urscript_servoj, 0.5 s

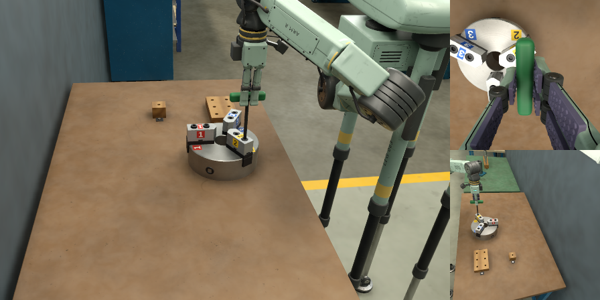R joints -84 109 51 124 50 108 125, 507 72 1061, -1 0 -100, -1 100 0, 17. Torso joints 617. Base. Camera 745 1013 1544, -16 -82 -55, -99 16 5
servoj([-1.4641, 1.9084, 0.8875, 2.1722, 0.8722, 1.8849, 2.1856])
rq_move(219)
set_torso([0.617])
set_base([0.000, 0.000, 0.0000])

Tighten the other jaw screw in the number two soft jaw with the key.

servoj([-1.4664, 1.9157, 0.8737, 2.1624, 0.8633, 1.8876, 2.6538])
rq_move(255)
